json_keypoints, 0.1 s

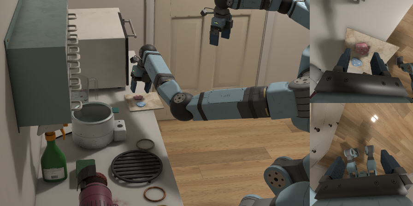R 563 -104 259, 0 0 -100, 0 -100 0, 94. L 791 174 53, 14 14 -98, -55 -81 -20, 55. Camera -247 1540 954, 50 -71 -49, -81 -58 2
{"right": {"points": [563.0, -103.6, 378.9, 563.0, -46.6, 259.0, 563.0, -160.6, 258.9]}, "left": {"points": [773.6, 157.8, 170.9, 770.3, 144.1, 46.0, 811.6, 204.4, 60.6]}}

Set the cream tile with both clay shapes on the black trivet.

{"right": {"points": [563.2, -103.3, 378.9, 563.2, -46.4, 258.9, 563.2, -160.4, 258.9]}, "left": {"points": [743.9, 138.2, 171.1, 759.4, 145.8, 49.2, 790.0, 188.0, 68.4]}}
